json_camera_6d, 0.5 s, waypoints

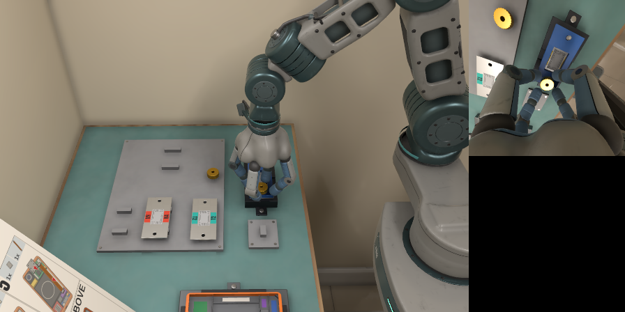R 57 61 977, 1 73 68, 93 24 -28, 35, tips 0 -27 158, 27 0 158, 0 27 158, -27 0 157. Base. Camera 761, -1 -74 -68
{"arm": {"position": [0.057, 0.061, 0.977], "rotation": [0.370, -0.633, 0.680, 0.929, 0.244, -0.278], "gripper": 0.035, "thumb": [0.000, -0.027, 0.158], "index": [0.027, 0.000, 0.158], "middle": [0.000, 0.027, 0.158], "ring": [-0.027, 0.000, 0.157]}, "base": [0.000, 0.000, 0.000]}

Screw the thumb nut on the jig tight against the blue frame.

{"arm": {"position": [0.057, 0.061, 0.977], "rotation": [0.383, -0.630, 0.676, 0.924, 0.252, -0.288], "gripper": 0.020, "thumb": [0.000, -0.020, 0.158], "index": [0.020, 0.000, 0.158], "middle": [0.000, 0.020, 0.158], "ring": [-0.020, 0.000, 0.157]}, "base": [0.000, 0.000, 0.000]}
